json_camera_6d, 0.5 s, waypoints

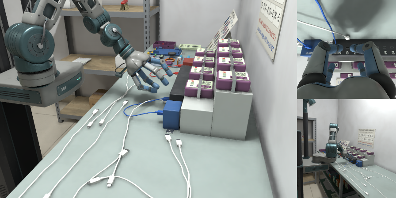R 38 -57 1023, 69 70 15, 65 -70 29, 74, tips 0 -27 158, 26 0 157, 0 67 158, -69 0 158. Base. Camera 1276, -1 -90 -44
{"arm": {"position": [0.038, -0.057, 1.023], "rotation": [-0.310, 0.099, 0.946, 0.651, -0.702, 0.287], "gripper": 0.074, "thumb": [0.000, -0.027, 0.158], "index": [0.026, 0.000, 0.157], "middle": [0.000, 0.067, 0.158], "ring": [-0.069, 0.000, 0.158]}, "base": [0.000, 0.000, 0.000]}

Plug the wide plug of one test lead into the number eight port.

{"arm": {"position": [-0.004, -0.067, 1.002], "rotation": [-0.479, 0.081, 0.874, 0.607, -0.689, 0.396], "gripper": 0.053, "thumb": [0.000, -0.027, 0.158], "index": [0.027, 0.000, 0.157], "middle": [0.000, 0.045, 0.158], "ring": [-0.048, 0.000, 0.158]}, "base": [0.000, 0.000, -0.001]}
